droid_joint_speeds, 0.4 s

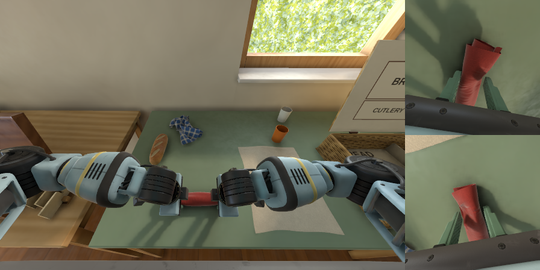R joints 92 29 -92 127 51 -88 7, 371 -62 26, 23 9 -97, -97 -1 -23, 42. L joints 98 33 -97 129 54 -83 9, 371 81 30, 22 -9 -97, 97 1 22, 44. Torso joints 421. Base. Head 0 45. Camera 188 0 531, 71 0 -70, 0 -100 0

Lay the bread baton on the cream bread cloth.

[0.11, 0.01, 0.09, 0.03, 0.27, -0.04, 0.00, 0.62, 0.16, 0.09, 0.25, 0.00, 0.52, -0.11, -0.03, 0.24, -0.001, 0.000, 0.000, 0.000, 0.00, 0.00]
